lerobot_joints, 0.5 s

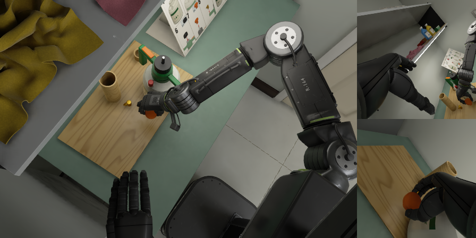R joints 92 42 -118 108 45 -43 67, 530 -118 107, 0 0 -100, 92 40 0, 33, tips 12 15 104, 20 61 106, 5 61 105, -8 33 51, -18 33 46. L joints 135 76 -86 135 109 -46 25, 361 121 537, 37 -44 -82, -53 63 -57, 81, tips 13 10 103, 18 -89 104, 3 -90 105, -11 -90 102, -24 -88 86. Torso joints 775. Base. Camera 347 113 1039, 10 -28 -96, -80 -60 9
{"right_j1.pos": 92.4, "right_j2.pos": 42.4, "right_j3.pos": -117.6, "right_j4.pos": 108.5, "right_j5.pos": 44.7, "right_j6.pos": -43.1, "right_j7.pos": 67.4, "right_grip.pos": 41, "right_thumb_x.pos": 12.5, "right_thumb_y.pos": 15.2, "right_thumb_z.pos": 104.2, "right_index_x.pos": 20.0, "right_index_y.pos": 60.8, "right_index_z.pos": 105.5, "right_middle_x.pos": 4.5, "right_middle_y.pos": 60.6, "right_middle_z.pos": 104.8, "right_ring_x.pos": -7.8, "right_ring_y.pos": 33.3, "right_ring_z.pos": 50.6, "right_little_x.pos": -17.5, "right_little_y.pos": 32.8, "right_little_z.pos": 45.6, "left_j1.pos": 135.4, "left_j2.pos": 75.8, "left_j3.pos": -85.6, "left_j4.pos": 134.6, "left_j5.pos": 109.1, "left_j6.pos": -46.0, "left_j7.pos": 24.8, "left_grip.pos": 100, "left_thumb_x.pos": 12.7, "left_thumb_y.pos": 10.3, "left_thumb_z.pos": 103.3, "left_index_x.pos": 17.7, "left_index_y.pos": -89.0, "left_index_z.pos": 104.3, "left_middle_x.pos": 3.3, "left_middle_y.pos": -89.5, "left_middle_z.pos": 105.2, "left_ring_x.pos": -10.5, "left_ring_y.pos": -90.1, "left_ring_z.pos": 102.1, "left_little_x.pos": -23.6, "left_little_y.pos": -87.9, "left_little_z.pos": 85.7, "t1.pos": 774.9, "forward.pos": 0.0, "left.pos": 0.0, "turn_left.pos": 0.0}

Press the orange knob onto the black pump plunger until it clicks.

{"right_j1.pos": 114.3, "right_j2.pos": 50.2, "right_j3.pos": -112.8, "right_j4.pos": 114.8, "right_j5.pos": 72.7, "right_j6.pos": -53.1, "right_j7.pos": 54.6, "right_grip.pos": 22, "right_thumb_x.pos": 14.7, "right_thumb_y.pos": 41.2, "right_thumb_z.pos": 96.5, "right_index_x.pos": 18.3, "right_index_y.pos": 46.1, "right_index_z.pos": 102.0, "right_middle_x.pos": 4.4, "right_middle_y.pos": 48.0, "right_middle_z.pos": 100.6, "right_ring_x.pos": -8.3, "right_ring_y.pos": 33.8, "right_ring_z.pos": 48.3, "right_little_x.pos": -17.7, "right_little_y.pos": 33.8, "right_little_z.pos": 43.7, "left_j1.pos": 135.3, "left_j2.pos": 75.9, "left_j3.pos": -85.7, "left_j4.pos": 134.8, "left_j5.pos": 108.8, "left_j6.pos": -45.9, "left_j7.pos": 24.9, "left_grip.pos": 100, "left_thumb_x.pos": 12.7, "left_thumb_y.pos": 10.3, "left_thumb_z.pos": 103.3, "left_index_x.pos": 17.7, "left_index_y.pos": -89.0, "left_index_z.pos": 104.3, "left_middle_x.pos": 3.3, "left_middle_y.pos": -89.5, "left_middle_z.pos": 105.2, "left_ring_x.pos": -10.5, "left_ring_y.pos": -90.1, "left_ring_z.pos": 102.1, "left_little_x.pos": -23.6, "left_little_y.pos": -87.9, "left_little_z.pos": 85.7, "t1.pos": 776.2, "forward.pos": 0.0, "left.pos": 0.0, "turn_left.pos": 0.0}
